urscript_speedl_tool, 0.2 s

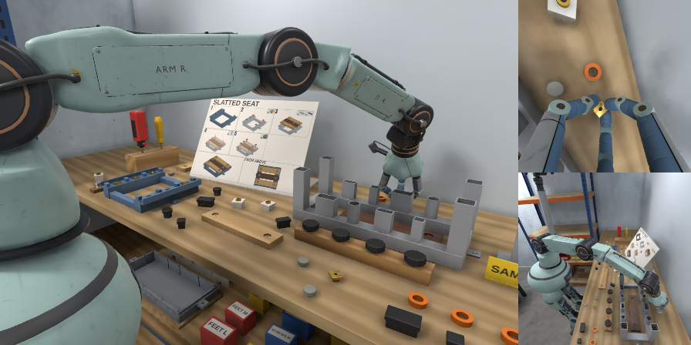R 375 319 793, 20 90 39, 98 -22 1, 13, tips 0 -17 146, 7 4 143, -14 11 146. Base. Camera 354, 0 30 95, 100 2 0

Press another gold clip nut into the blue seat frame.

speedl(in_tool([0.070, -0.071, -0.215, 0.06, -0.13, -0.46]), a=5)
rq_move(255)
set_thumb([0.000, 0.000, 0.000])
set_index([-0.004, -0.005, -0.005])
set_middle([0.007, -0.009, -0.008])
set_base([0.000, 0.000, 0.00])
